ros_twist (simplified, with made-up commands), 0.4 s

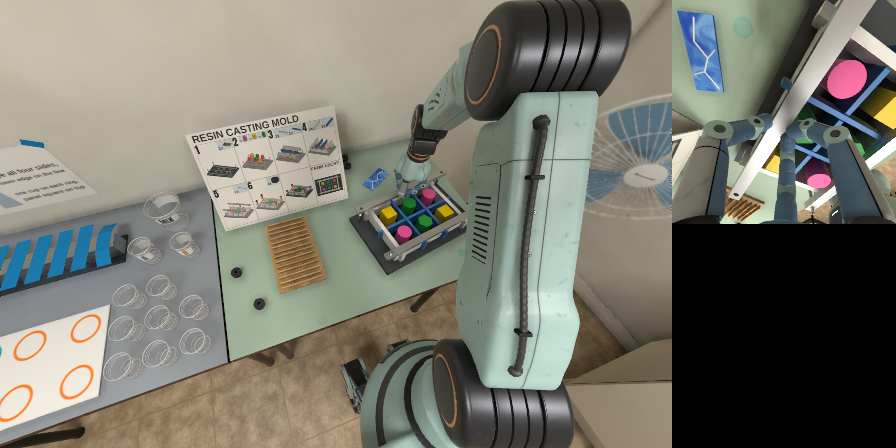R 466 -190 891, 3 0 -100, -99 -14 -3, 11, tips 0 -22 145, 6 8 142, -4 8 143. Base. Camera 39 187 1515, 51 -18 -84, -33 -94 0

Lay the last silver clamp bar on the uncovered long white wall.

twist: {linear: {x: 0.000, y: 0.000, z: -0.019}, angular: {x: 0.00, y: 0.00, z: 0.00}}
gripper: {position: 0.000}
thumb: {thumb_x: 0.000, thumb_y: -0.002, thumb_z: 0.003}
index: {index_x: 0.001, index_y: 0.000, index_z: 0.003}
middle: {middle_x: -0.003, middle_y: 0.000, middle_z: 0.003}
cmd_vel: {linear: {x: 0.000, y: 0.000}, angular: {z: 0.000}}
